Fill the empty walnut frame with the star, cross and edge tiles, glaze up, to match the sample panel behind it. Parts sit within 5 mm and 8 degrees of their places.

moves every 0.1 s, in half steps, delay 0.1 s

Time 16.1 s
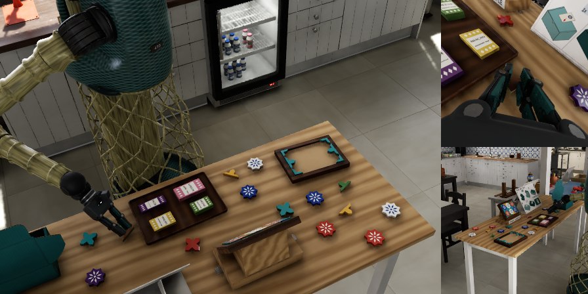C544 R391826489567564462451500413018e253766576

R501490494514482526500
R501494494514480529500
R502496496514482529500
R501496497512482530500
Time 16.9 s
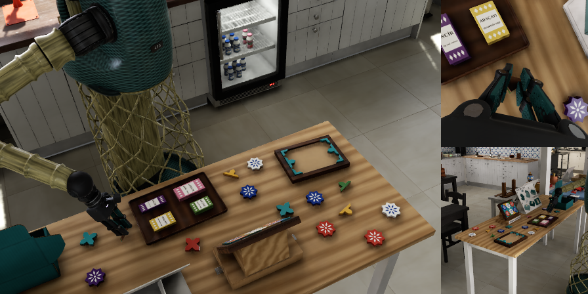C544 R391824487540591489475500403018e261733535

R502500499506480532500
R500500500506482532500
R500500500504482533500
R500500500503482531500
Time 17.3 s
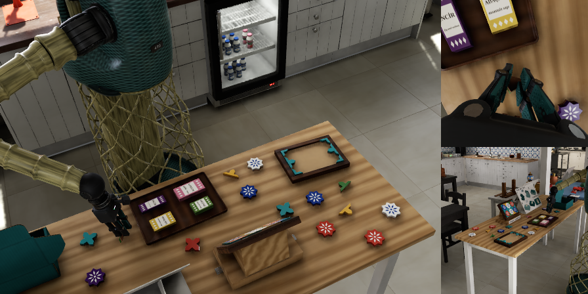C544 R392824487519598498489500401018e274717517

R502500499503482531500
R500502500501482532500
R501502502500482533500
R501502502499482532500
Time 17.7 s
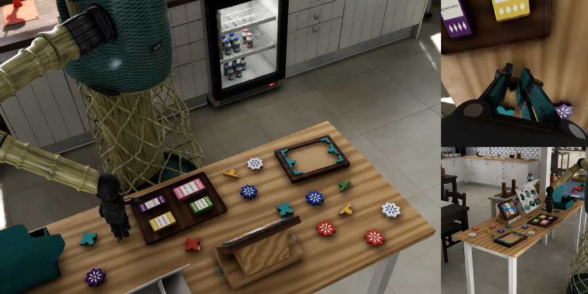C544 R392825487496600500503500400018e293700501

R498504501498482530500
R498508501497484528500
R498510501497486525500
R499512503497488521500
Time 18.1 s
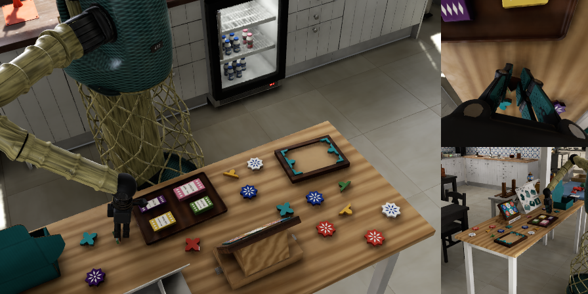C544 R391827487475597496515500401018e315689491

R499512503496490517500
R498512501498494511500
R500510500498496508500
hold
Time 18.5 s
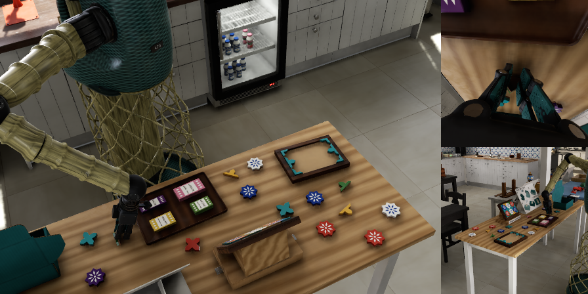C544 R391830487465593492521500402018e329686487

R501502502499498503500
hold
hold
R500502500502500499516
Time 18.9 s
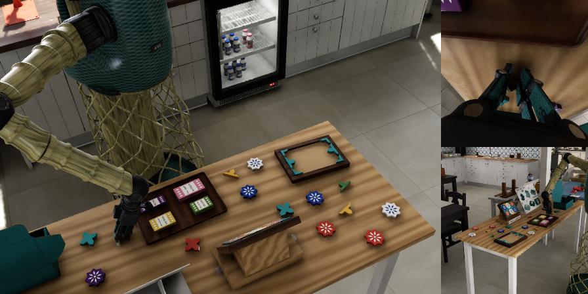C544 R391830487463592491522500403018e333686486

hold
hold
hold
hold
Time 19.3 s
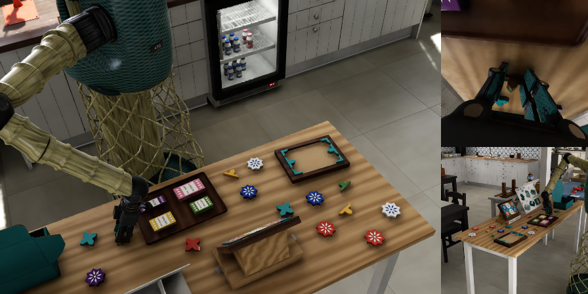C544 R391830487463593492522500403035e333686486

hold
R498494501500500496507
R496488500502500489500
R491486501503500482500
R487492499504500476500
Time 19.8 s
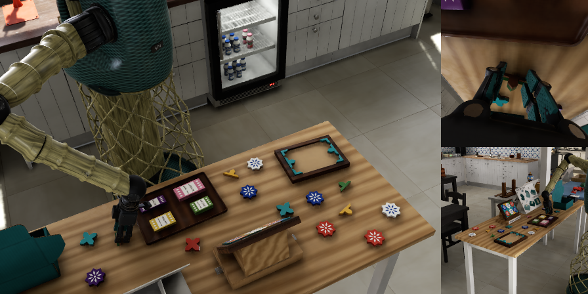C544 R391829487467594493522500403041e328686487

R485498498506500472500
R486500497507500467500
R485502498507500467500
R486504500507500467500
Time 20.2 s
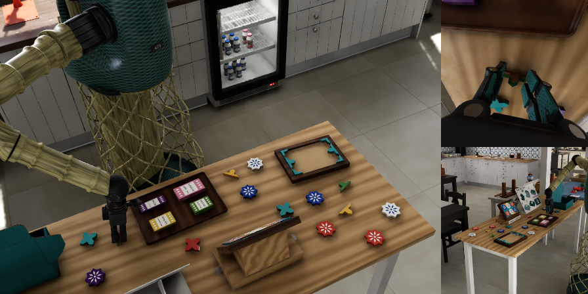C544 R388828486486599497522500403041e304693496

R490502499505500471500
R491500501506500475500
R492496498504500476500e419588578
R489496498504500476500
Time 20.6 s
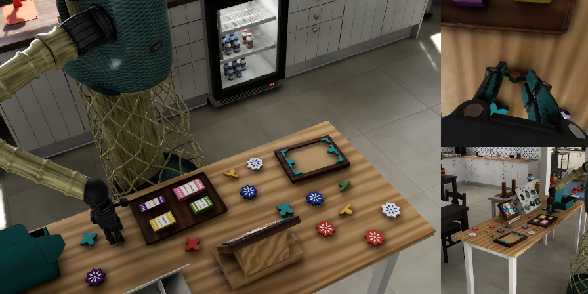C544 R385829486508600502523501403041e279713512

R486500497506500475500e441560571
R490504499504500476500e457548558
R493506500504500481500
R494506499503500486500
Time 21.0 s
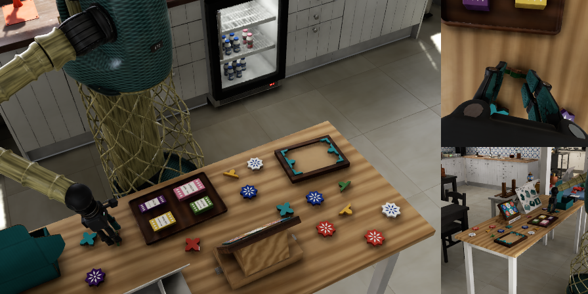C544 R382829485525597506523500403041e266726526

R497506499501500490500
R498506501
hold
hold
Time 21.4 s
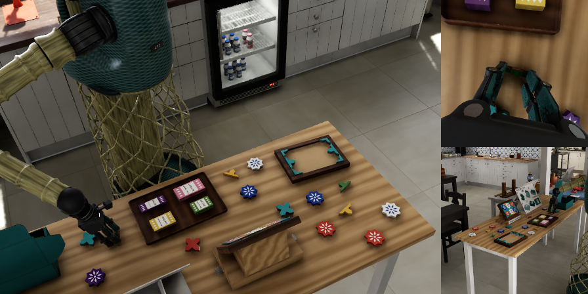C544 R381830485533594508523500403041e263730531

R498502501500500500488
R496504500500500500470
hold
R500502500
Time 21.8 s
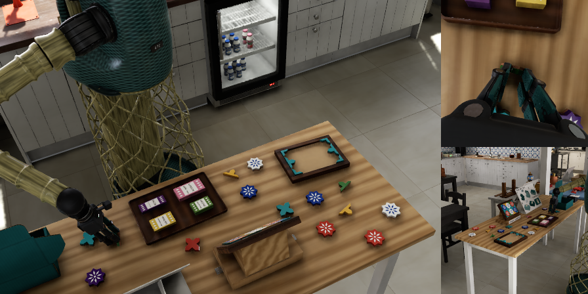C544 R380831485533594508523500403019e263730531

hold
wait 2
R502494499499502506490
R503486501498506511500
R506480501496508517500
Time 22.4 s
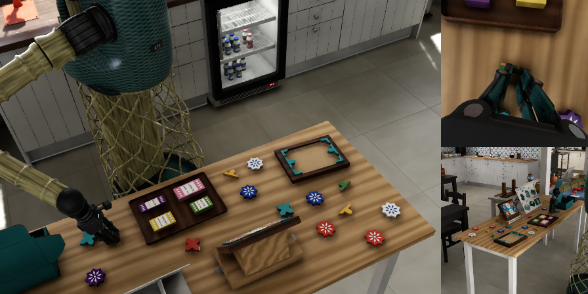C544 R380830484532595507522500402018e263730531

R508478505496508524500
R508482505496510531500
R510486505495512537500
R511490502496512538500
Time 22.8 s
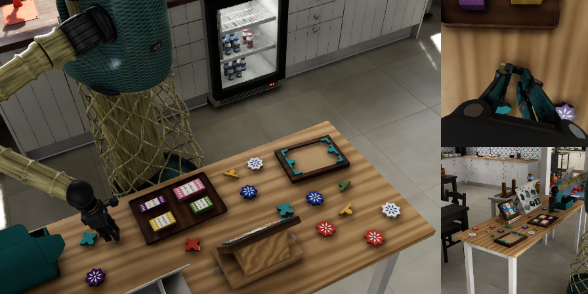C544 R382826485516599503516500401018e269722522

R511492502496512535500
R511492502498512534500
R509492504501514535500e616416422
R511494502501514535500e626430430
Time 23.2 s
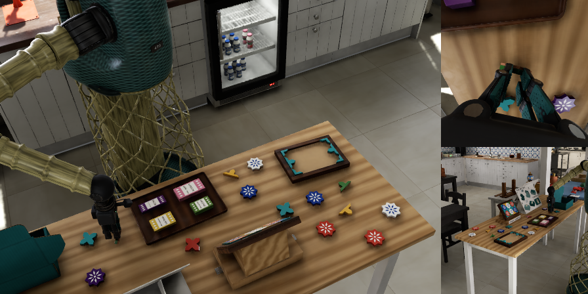C544 R384825485490600499506499400018e289703504

R513494501500512538500e635444436
R513494501502512537500e634454446
R513496501502514537500e626466456
R512496500504514536500
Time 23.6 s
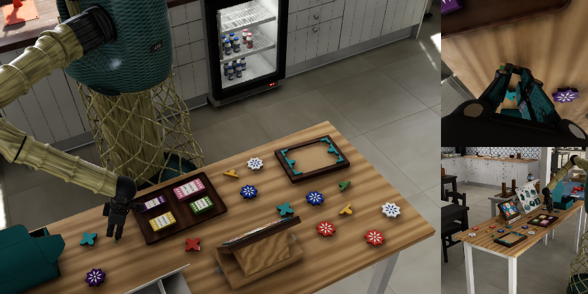C544 R386824485464593501497500400018e316690491

R513496499504512536500
R513498499505512537500
R514500500505514537500
R513500499506514536500
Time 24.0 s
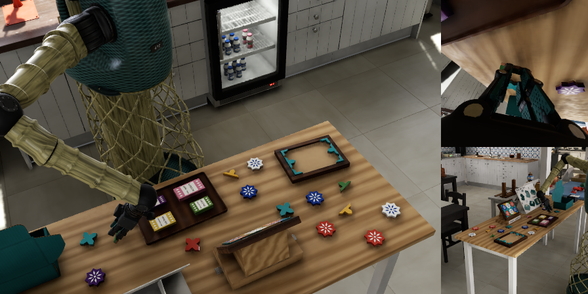C544 R389824485441580508487500401018e343687484

R513502499508512535500e593528490
R512504497508512531500
R511508498507510529500
R509512499506508525500
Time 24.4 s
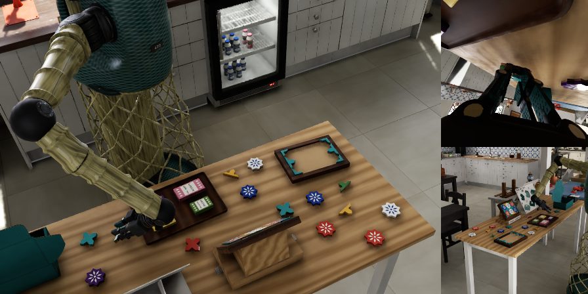C544 R392825485424562518477500403018e363692482

R509514499506508520500
R504512500504506514500
R503510501503502508500
R503506501500500504500
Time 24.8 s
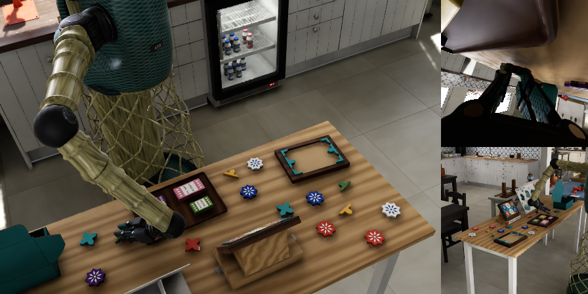C544 R393827485417549525471500404018e375698483

R501504502
hold
R500500500500502500500
R500498500
